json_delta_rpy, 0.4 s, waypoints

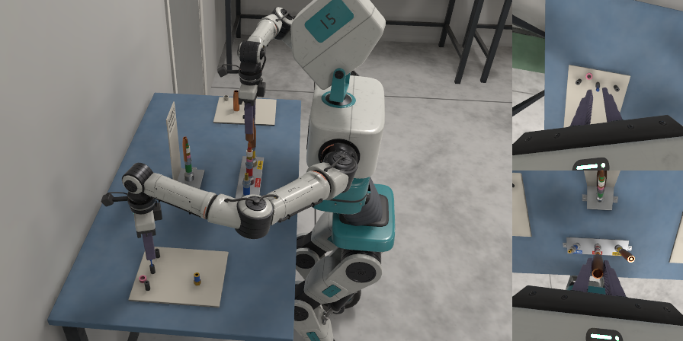R 337 5 1085, 0 0 -100, 0 -100 0, 26. L 532 447 938, 0 0 -100, 41 -91 0, 24. Base. Camera 78 1370 2008, 13 -77 -62, -98 -18 1

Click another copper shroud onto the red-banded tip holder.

{"right": {"position": {"x": -0.2, "y": -0.4, "z": -40.1}, "rotation": {"roll": -0.1, "pitch": 0.1, "yaw": -0.1}, "grip": 0.00}, "left": {"position": {"x": 0.2, "y": 0.1, "z": 0.2}}, "base": {"forward": 0.2, "left": 0.0, "turn_left": 0.0}}
